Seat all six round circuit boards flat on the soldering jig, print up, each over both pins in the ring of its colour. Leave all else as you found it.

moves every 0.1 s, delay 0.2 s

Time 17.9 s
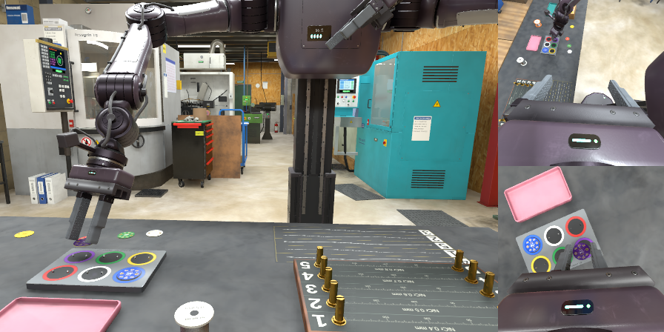C511 R427560377484588454406500533035e435450468 L549465436427568498499501600110e669442443

R502503501500500500500
R501500501
hold
hold
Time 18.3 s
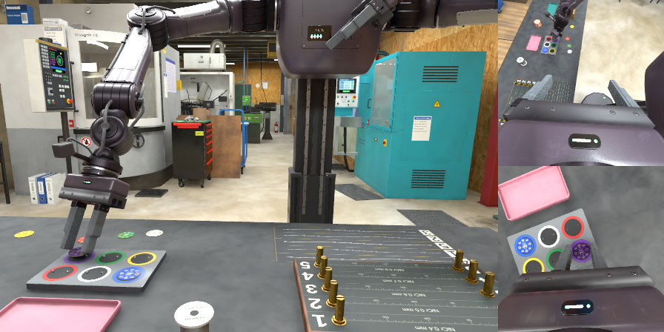C511 R426564377485587454405500531035e436452466 L549465437427568498499501600110e669442443

R501499501
R501500501
R501502501
R501502501
R501502501
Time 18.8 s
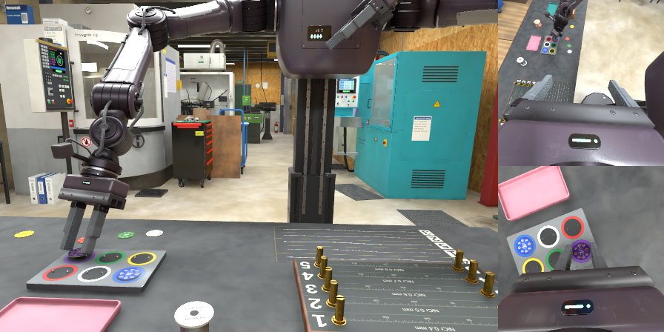C511 R426564377485587454405500532035e436452466 L549465436427568498499501600110e669442443

R501502501
R501502501
R501501501
hold
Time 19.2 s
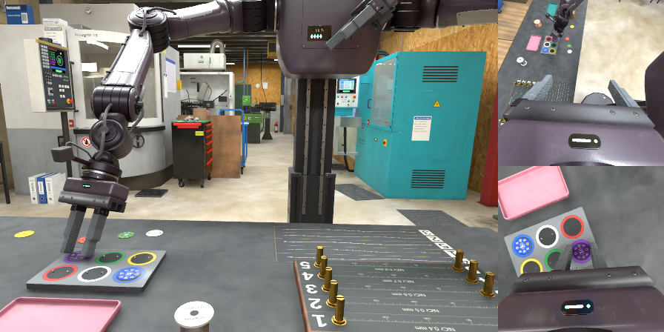C511 R426565377485587454405500532035e437453466 L549465436427568498499501600110e669442443

hold
R501500501500500500511
hold
hold
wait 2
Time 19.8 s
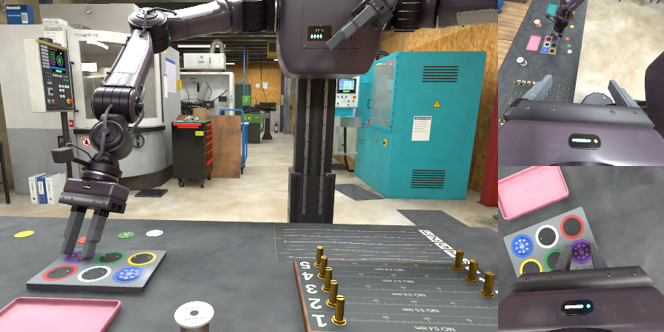C511 R426566377485587454405500532037e437454465 L549465437427568498499501600110e669442443

hold
R500499502
R499491503
R498482507
R493479521499500501500
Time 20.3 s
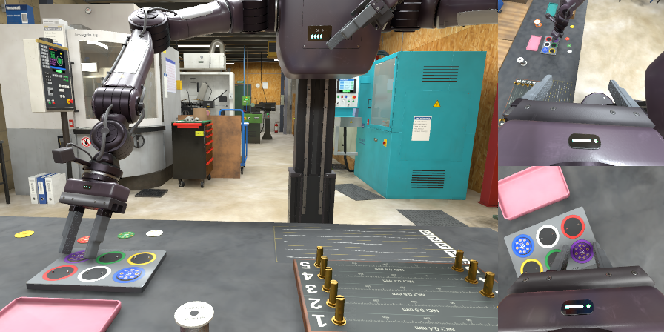C511 R426566377485587454405500532046e437454466 L549465436427568498499501600110e669442443

R487484537499499501500
R483492545498499500500
R484499544
R488505534499500500500
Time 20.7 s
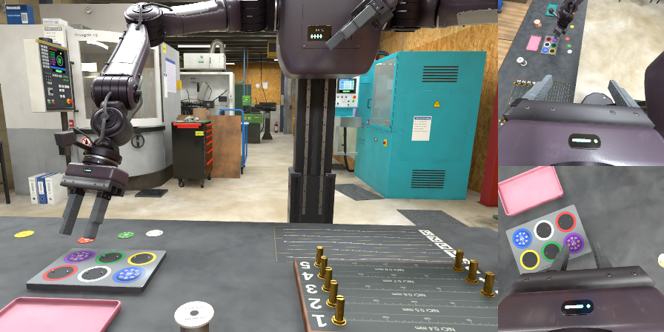C511 R422559385484587453405499531046e431447476 L549465436427568498499501600110e669442443

R493508520
R498508510
R500506503
R501503501
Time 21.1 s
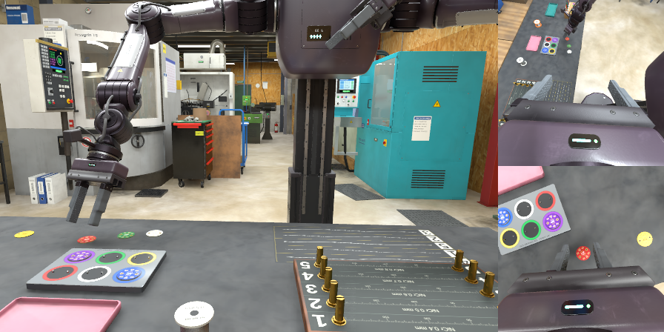C511 R416561401484586451405500531046e428444485 L549465437427568498499501600110e669443443

R501500501499500501500
hold
R501499502500500500500
R501499501
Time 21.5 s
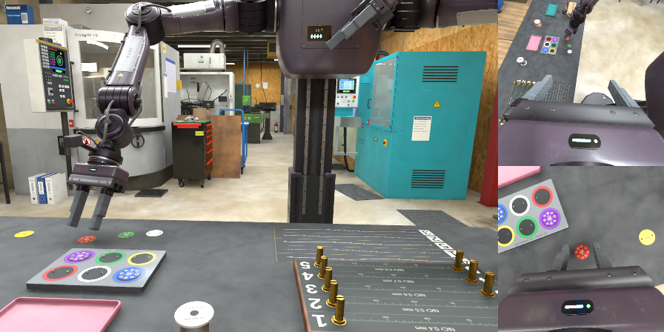C511 R416562400484586451405500531046e428445485 L549465436427568498498501600110e669442443

hold
R501504500
R501510501e503505489
R501512502
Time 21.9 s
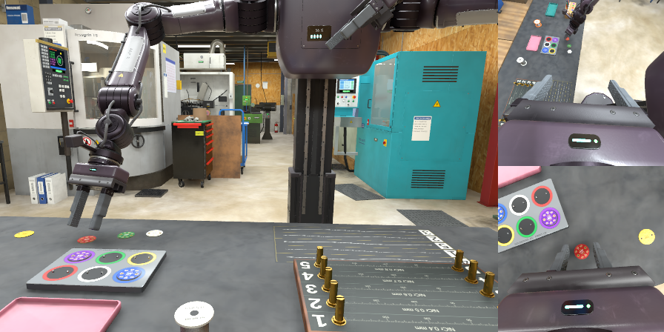C511 R416563401484586451405500531046e428445485 L549465437427568498499501600110e669442443

R501509500
R501508502
R501504501
R501501501
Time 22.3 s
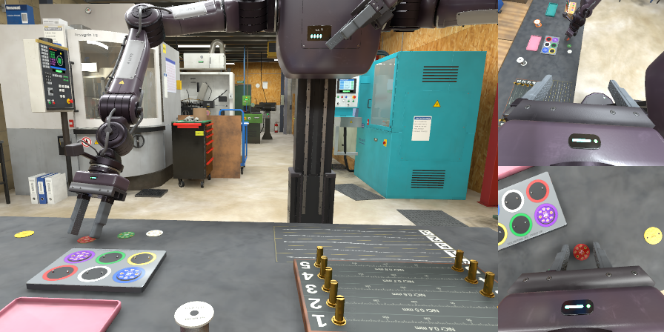C511 R416568401484586451405500531046e430448481 L549465436427568498499501600110e669442443

hold
hold
R501501501500499500485
hold
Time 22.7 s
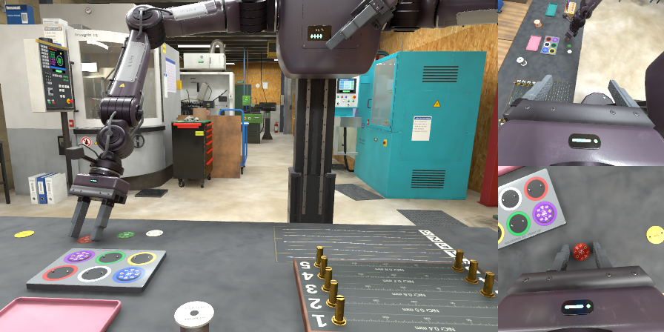C511 R416568401484586451405500531046e430448481 L549465437427568498499501600110e669442443

hold
hold
hold
hold
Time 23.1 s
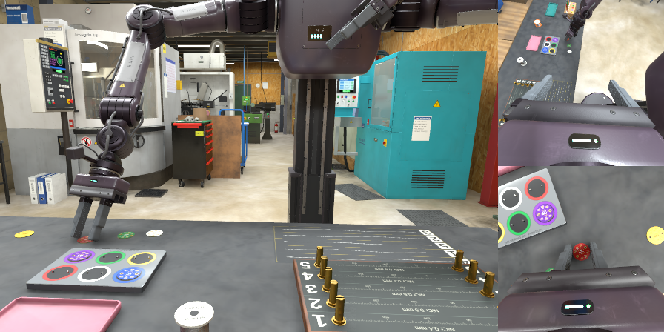C511 R416568401484586451405500530034e430448481 L549465437427568498499501600110e669442443

hold
R501501501500500500495
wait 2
R501493501
R502484498501501500500
R503475487500505500500
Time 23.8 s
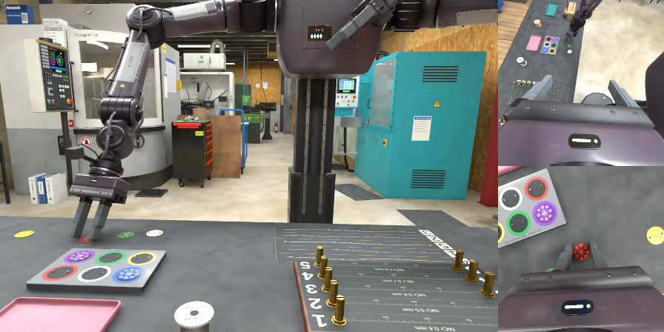C511 R416568401484586451405500530035e430447481 L549465437427568498499501600110e669442443

R507473477500509500500
R509481466500513500500
R511491456500516500500
R511497453500517501500
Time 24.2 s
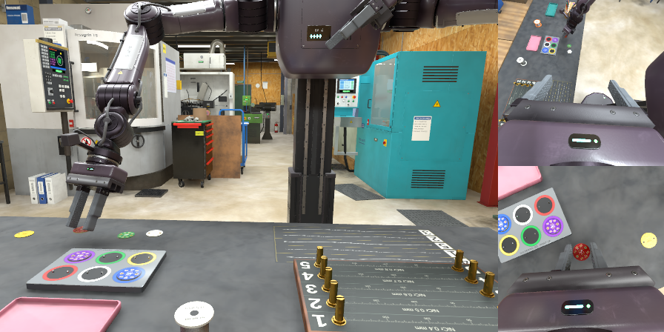C511 R418559393480586453408500539035e430446479 L549465437427568498499501600110e669442443

R511499454500516501500
R511501459500515500500
R509503465500514500500
R507507478500509501500
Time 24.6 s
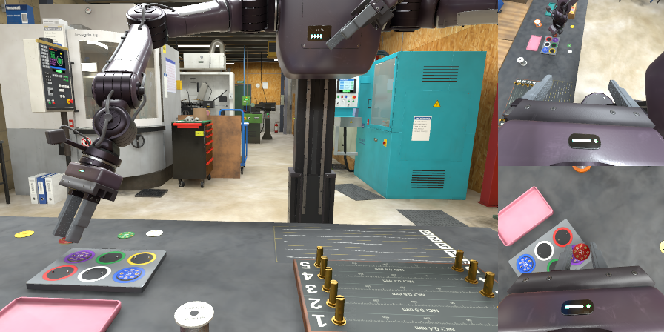C511 R422558372469586459420500561035e440454460 L549465436427568498498501600110e669442443

R505509490500505501500
R502508497
R501505500
R500502501
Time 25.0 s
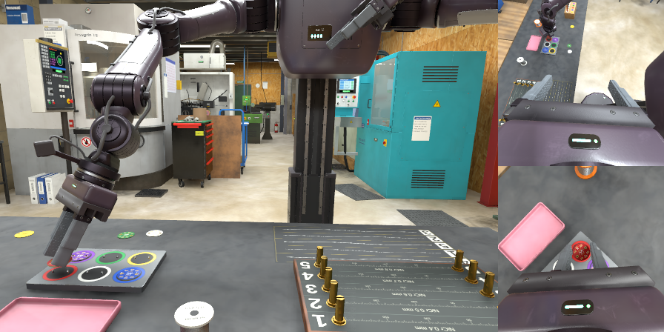C511 R424562363464586464429499570035e448459452 L549465436427568498498501600110e669442443

hold
hold
hold
R501500502
R501501502
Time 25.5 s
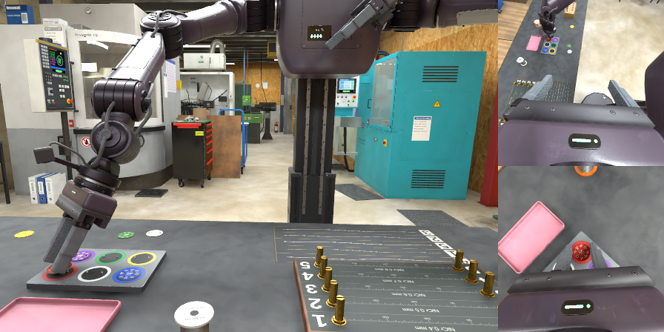C511 R424563363464586464429500570035e448459451 L549465436427568498499501600110e669442443

R501501502
R501501501
R501502501
R502502502
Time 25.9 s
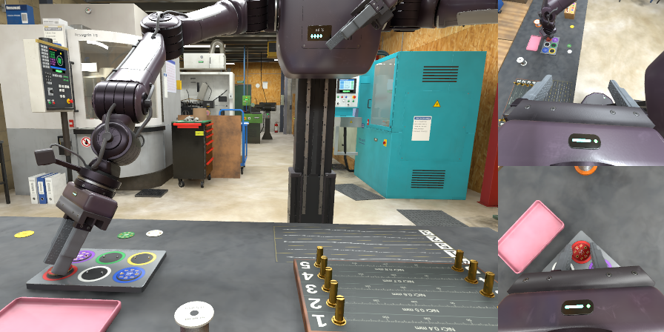C511 R424565363464586464429500570035e449460451 L549465436427568498499501600110e669442443

R501501502
R501501502
hold
hold
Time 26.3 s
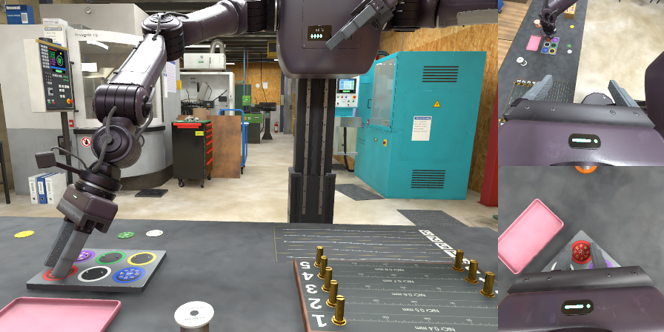C511 R424565363464586463429500570035e449461451 L549465437427568498499501600110e669442443

R501500501500500500511
hold
hold
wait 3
R501496501
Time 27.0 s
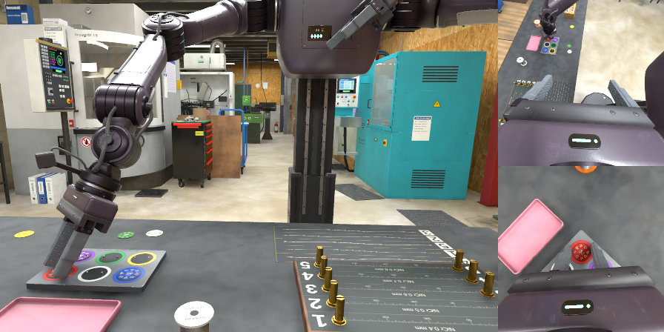C511 R424565364464586463429500570046e449461451 L549465437427568498499501600110e669442443

R501488502
R493482508500499500500e488486507
R482481519500498500500
R473485528500498500500
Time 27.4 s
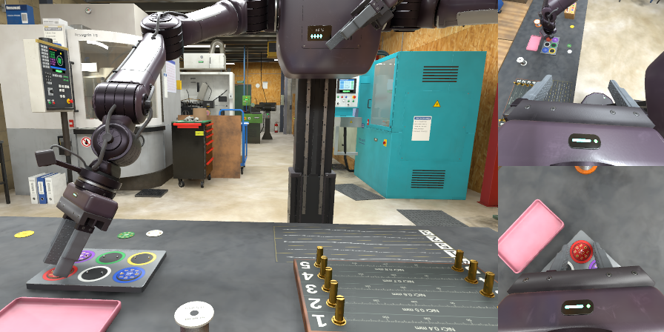C511 R424563364464586463428500570046e446457453 L549465436427568498498501600110e669442443

R468492533500497500500
R466497534500497500500
R466498534500497500500
R466499534500497500500
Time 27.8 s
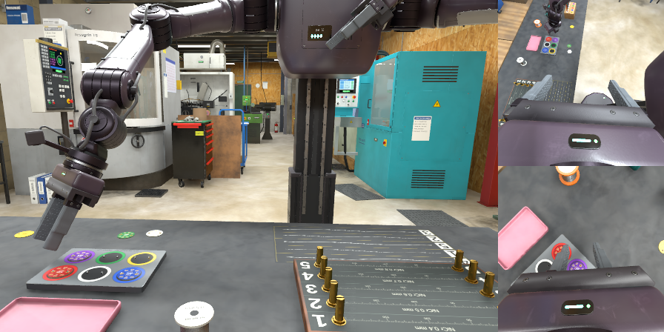C511 R414558374465586462426500567046e438453462 L549465437427568498499501600110e669442443

R466499534500497500500
R466498534500496500500
R467499535500496500500
R468500534499497500500
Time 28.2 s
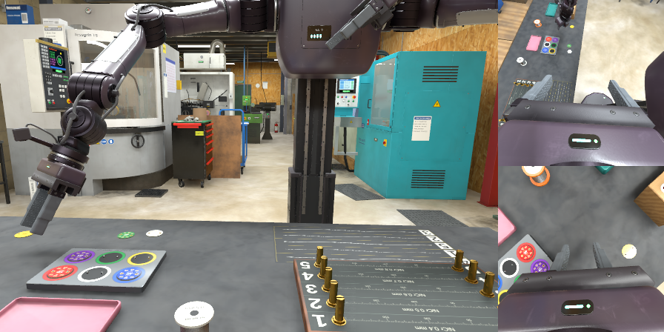C511 R398558389467586461423500564046e432449474 L549465436427568498499501600110e669442443

R470502531499498500500
R477504523500498500500
R486506515
R493507508
